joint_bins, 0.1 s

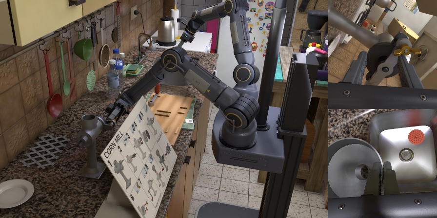R joints 15 17 -33 82 25 53 -59, 477 -526 208, 50 7 -86, 1 -100 -8, 4. L joints -23 69 -28 74 -78 94 -105, 569 333 153, 0 100 1, -48 -1 88, 47. Torso joints 550. Base. Camera 68 1459 853, 21 -86 -46, -97 -25 3

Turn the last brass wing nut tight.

128 128 128 128 128 128 128 0 127 128 127 134 129 127 147 106 128 128 128 128
